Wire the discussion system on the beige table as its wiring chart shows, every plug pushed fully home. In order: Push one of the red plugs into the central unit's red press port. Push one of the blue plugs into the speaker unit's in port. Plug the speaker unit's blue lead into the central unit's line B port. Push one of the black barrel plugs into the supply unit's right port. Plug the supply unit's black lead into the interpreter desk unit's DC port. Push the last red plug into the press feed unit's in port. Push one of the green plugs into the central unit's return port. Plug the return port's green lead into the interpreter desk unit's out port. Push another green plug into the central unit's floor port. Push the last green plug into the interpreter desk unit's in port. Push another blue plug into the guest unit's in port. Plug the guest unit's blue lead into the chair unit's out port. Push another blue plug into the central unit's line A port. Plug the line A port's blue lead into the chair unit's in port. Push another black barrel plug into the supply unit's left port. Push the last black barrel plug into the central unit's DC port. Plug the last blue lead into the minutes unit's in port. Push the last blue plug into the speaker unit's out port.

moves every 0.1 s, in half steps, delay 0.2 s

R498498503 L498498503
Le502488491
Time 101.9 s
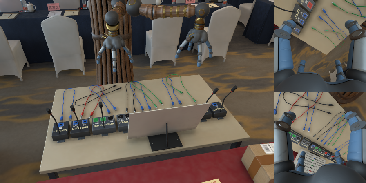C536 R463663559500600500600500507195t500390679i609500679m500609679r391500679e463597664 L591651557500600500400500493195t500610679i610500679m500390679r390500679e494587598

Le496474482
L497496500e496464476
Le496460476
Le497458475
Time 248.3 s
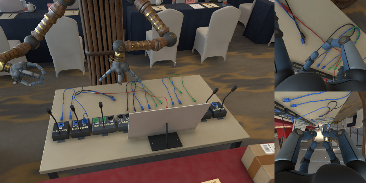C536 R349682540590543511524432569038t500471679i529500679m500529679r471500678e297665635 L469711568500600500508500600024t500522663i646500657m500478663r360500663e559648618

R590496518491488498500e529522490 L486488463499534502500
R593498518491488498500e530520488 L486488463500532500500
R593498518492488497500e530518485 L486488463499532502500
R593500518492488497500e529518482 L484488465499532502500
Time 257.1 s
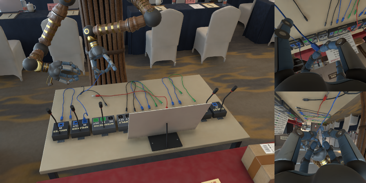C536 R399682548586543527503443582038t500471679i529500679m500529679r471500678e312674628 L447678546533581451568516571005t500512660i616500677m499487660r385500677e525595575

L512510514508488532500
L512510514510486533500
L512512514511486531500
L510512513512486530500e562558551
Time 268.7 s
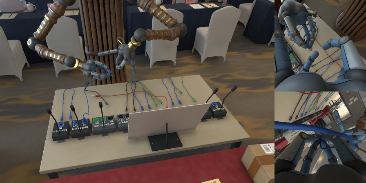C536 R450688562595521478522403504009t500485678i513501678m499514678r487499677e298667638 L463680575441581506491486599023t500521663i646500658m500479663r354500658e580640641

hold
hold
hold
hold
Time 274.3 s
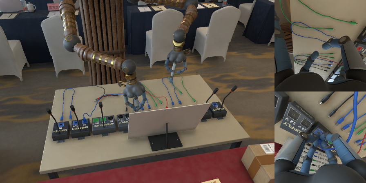C536 R500712502517598493597485516009t500485678i513501678m499513678r487499677e397631559 L568698582500600500595500468023t500521663i646500658m500479663r354500658e601602678

hold
hold
hold
R501506496
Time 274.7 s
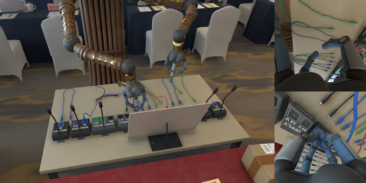C536 R500713502517598493597485516009t500485678i513501678m499513678r487499677e397631559 L568698582500600500595500468023t500521663i646500658m500479663r354500658e601602678

R505514491
R505518491
R502516494
R500514497
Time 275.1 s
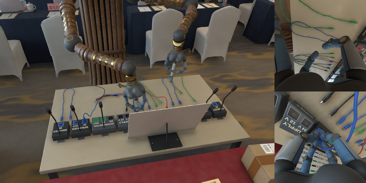C536 R501715500517598493597485516009t500485678i513501678m499513678r487499677e401631560 L568698582500600500595500468023t500521663i646500658m500479663r354500658e601602678

R499512502
R498510503
R498512503t500521486i469499477m501470479r529501479e515496504
R499510502t500524484i465499473m501466475r532501475
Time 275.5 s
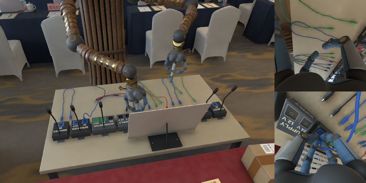C536 R501718499517598493597485516009t500485678i513501678m499514678r487499678e402632561 L568698582500600499595500468023t500521663i646500658m500479663r354500658e601602678

Rt500526482i462499470m501463472r536501472
Rt500527481i460499468m501461470r537501470
hold
R499504502
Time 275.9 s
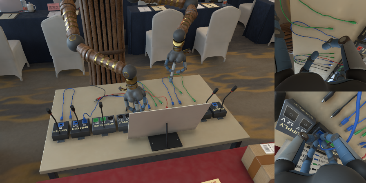C536 R501719499516598493597485517008t500485678i513501678m499513678r487499677e402631560 L568698582500600500595500468023t500521663i646500658m500479663r354500658e601602678

R499512502
R499520502
R499526502
R499530502
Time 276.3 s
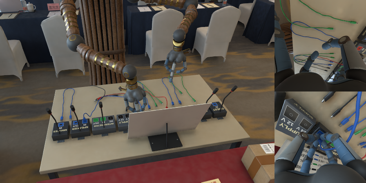C536 R501720500516598493597485517008t500485678i513501678m499513678r488499677e403631561 L568698582500600499595500468023t500521663i646500658m500479663r354500658e601602678

R499528502500500500500 L498500499
hold
hold
R500514500
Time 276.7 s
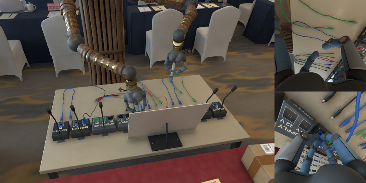C536 R501721500517598492597485517008t500486678i513501678m499513677r488500677e403632561 L568698582500600499595500468023t500521663i646500658m500479663r354500658e601602678

R499506502
R497504500501500493500
R496504499501500488500
R502506501499500504500
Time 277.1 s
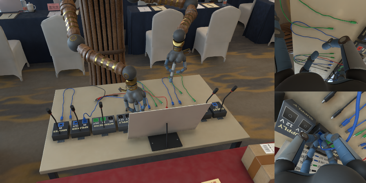C536 R501721500517598493597484517008t500485678i513501678m499513677r488499677e401633561 L568698582500600500595500468023t500521663i646500658m500479663r354500658e601602678

R506504502497500520500
R506504499503500512500
R501504496508502496500
R496506499496502489500
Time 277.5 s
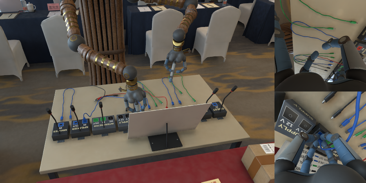C536 R501721500512599493598489517008t500485678i513500678m499513677r488499677e408630562 L568698582500600499595500468023t500521663i646500658m500479663r354500658e601602678

R495506506482500491500
R498506503490500497500
R500504500504500501500
R501504498507500501500
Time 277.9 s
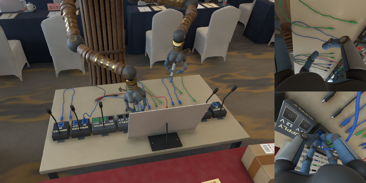C536 R501721500517598489597485517008t500485678i512501678m499513678r488499677e401633561 L568698582500600500595500468023t500521663i646500658m500479663r354500658e601602678

hold
hold
hold
R500510500
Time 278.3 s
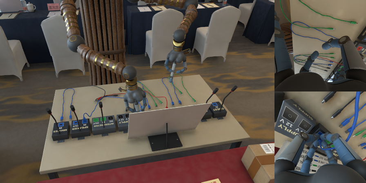C536 R501721500516598493597485517008t500485678i513501678m499513678r488499677e403633561 L568698582500600499595500468023t500521663i646500658m500479663r354500658e601602678

R500514500
R500518500
R500522500
hold
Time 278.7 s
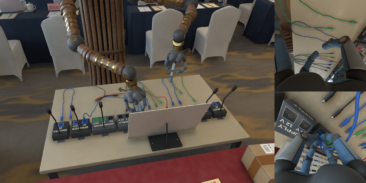C536 R501721500517598492597485517008t500485678i513501678m499513677r488499677e403633561 L568698582500600499595500468023t500521663i646500658m500479663r354500658e601602678

hold
R500512500e510496500
R499504502i461499468m501462470r536501471
Rt500519487i471499478m501472479r527501480
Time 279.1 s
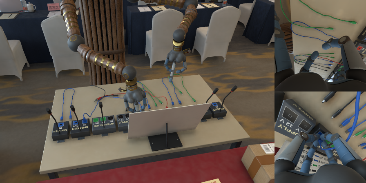C536 R501721500517598492597485517008t500485678i513501678m499513677r488499677e404633562 L568698582500600499595500468023t500521663i646500658m500479663r354500658e601602678

R500504500t500505496i492499493m501492494r507501495
Rt500494500i507500500m501507501r492501501
Rt500493501i510500501m501510502r489501502
R499502502t500493502i510500502m500511503r489501503
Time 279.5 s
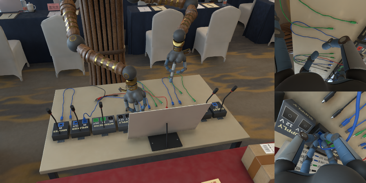C536 R501721500516598493597485517010t500484678i514500678m500514677r487499677e403632561 L568698582500600500595500468023t500521663i646500658m500479663r354500658e601602678

R498494503t500494502i509500502m500507502
R493474505t500488502i512500500m500507500r493500500
R491452505t500488501i511500500
R484436510t500496500i509500500r496500500
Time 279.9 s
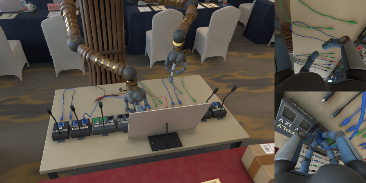C536 R501721500516598493597485517028t500476679i525500679m500524679r476500679e402632560 L568698582500600500595500468023t500521663i646500658m500479663r354500658e601602678

R476432517t500501499
R470426522t500503499i501500500e459480481
R467428522t500502500i496500500e458478482
R476454514i495500500
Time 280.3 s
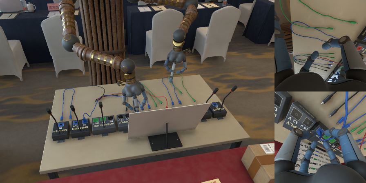C536 R497707502517598492597485517039t500470679i535500679m500528679r472500679e391629556 L568698582500600500595500468023t500521663i646500658m500479663r354500658e601602678

Ri495500500
hold
hold
hold
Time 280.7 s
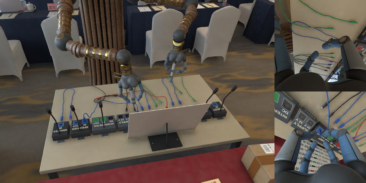C536 R494699504517598492597485517037t500471679i530500679m500528679r472500679e387627555 L568698582500600500595500468023t500521663i646500658m500479663r354500658e601602678

hold
hold
hold
hold
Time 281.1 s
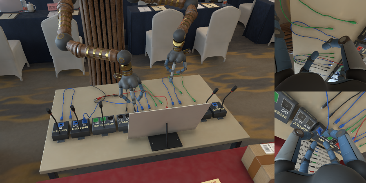C536 R494699504517598492597485517037t500471679i529500679m500528679r472500679e387627555 L568698582500600500595500468023t500521663i646500658m500479663r354500658e601602678

R474484536501492493500 L455500502500490500500
R450470567502484484500 L411502503500478500500
R436466574500480480500e386538512 L392502501501476498500
R436468572502480478500e393534520 L394502503501476498500
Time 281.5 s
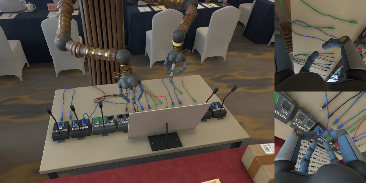C536 R491697509520598493596481521037t500471679i529500679m500528679r472500679e376631556 L562699582499600499596501473023t500521663i646500658m500479663r354500658e601605675

R432474561502480481500 L398504503500476500500
R426480549502482484500 L401504503502478501500
R416486533502484484500 L401504503502478501500
R404490518501486486500 L399504502500476500500
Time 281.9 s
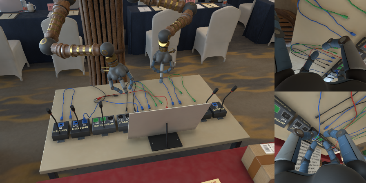C536 R477691523535593496588468534037t500471679i529500679m500529679r472500679e351639562 L539699582500600500600500492023t500521663i646500658m500479663r354500658e598612665

R399492512501486486500e405524550 L396504502500476500500e474540433
R399494509501486486500e409520553 L396502502500478500500
R397496508501486486500e416522558 L399504502500478500500
R397494508501486486500e420520562 L399504502499476502500
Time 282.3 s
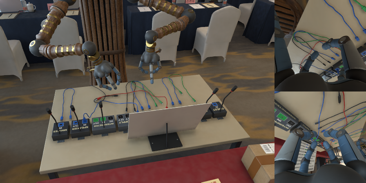C536 R459689527545589500581459542037t500471679i529500679m500529679r472500679e334644571 L520700583500600500600500508023t500521663i646500658m500479663r354500658e594619655

R399494509498486486500e425518566 L399504502499476502500
R397494508498488486500 L398504503502478501500
R398494506498488486500 L398504503502478501500
R400494508498488486500 L401502503500476500500
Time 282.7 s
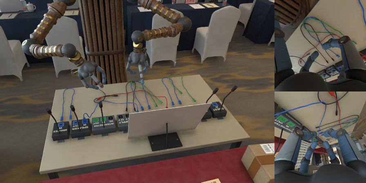C536 R437687529554584504571451550037t500471679i529500679m500529679r472500679e316649586 L497701583500600499596500527023t500521663i646500658m500479663r354500658e585630640

R400494508497488485500 L401504503500476500500
R400494508497488485500e456506562 L401504503499476502500e427536435
R400494508497488485500 L401504503499478502500e432504421
R400494508496488486500 L401504503499478502500e428502423
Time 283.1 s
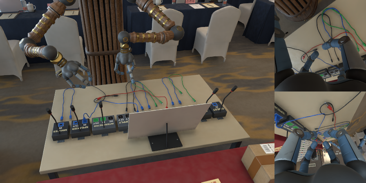C536 R413686531564576507559444558037t500471679i529500679m500529679r472500679e301654606 L472702583500600501589500546023t500521663i646500658m500479663r354500658e565643621

R401494509496488486500 L402504502499476502500e418516436
R401494509497488485500 L404504503499476502500e420500434
R401494509497488485500 L402504504499478502500e417498437
R401494509496490486500 L404504503499478502500e412514453
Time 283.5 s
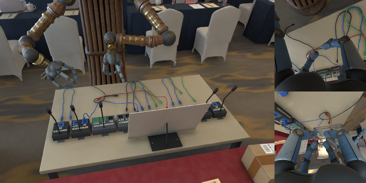C536 R393685532571570510549441564037t500471679i529500679m500529679r472500679e295655616 L452703584500600500580500560023t500521663i646500658m500479663r354500658e552644608

R404494508496490486500 L408508504499476502500e412528469
R404494508497490485500 L416514503499478502500e419528480
R404494508495490483500 L433532504499484502500e435528492
R404492508494490485500 L452550503499490502500e456526504
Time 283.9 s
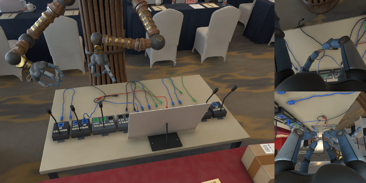C536 R368683534579560514535438571037t500471679i529500679m500529679r472500679e290655627 L428705584501600500566499575023t500521663i646500658m500479663r354500658e528648596

R404494508494490485500 L475572503e479528514
R410494508496492486500 L494582501e497528520
R447496506498496493500 L502554501498500503500e503518515
R485496503498498499500 L504516501
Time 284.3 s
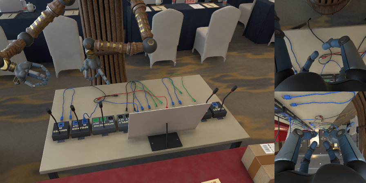C536 R346682536585550517522438575037t500471679i529500679m500529679r472500679e288653629 L418718584501600501561499580023t500521663i646500658m500479663r354500658e521654598

hold
hold
hold
hold
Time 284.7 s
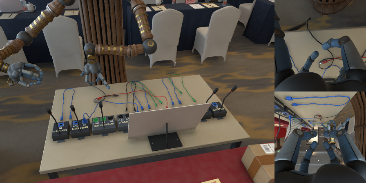C536 R342682536586548517519438576037t500471679i529500679m500529679r472500679e287652629 L419723584500600500560500580023t500521663i646500658m500479663r354500658e522654599

R505498504 L503500502
R506498502
L503498502
R503498502
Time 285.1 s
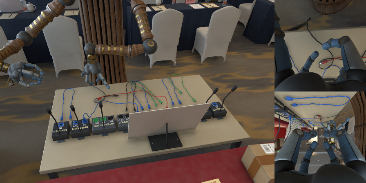C536 R342682536586548517519438576037t500471679i529500679m500529679r472500679e287652629 L419723584500600500561500580023t500521663i646500658m500479663r354500658e522655599

hold
hold
L483524515500502500500t500499499m500501499
L467548525t500496497i498500501m500506496r502500501
L466550527500502500500t500499499i500500499m500501499r500500499
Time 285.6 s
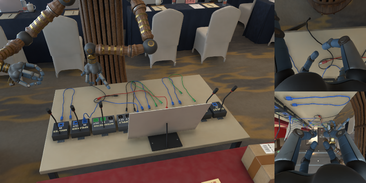C536 R343682536586548517520438576037t500471679i529500679m500529679r472500679e288652629 L417725585500600500561500579023t500521663i646500658m500479663r354500658e521655599

R500498503 L474542520500502500500t500496498i497500502m500506497r502500502
L483538515t500494496i494500505m500510494r506500505
L491530508499502502500t500492495i493500506m500512492r508500506
L496516505t500502502i504500497m500497503r497500497
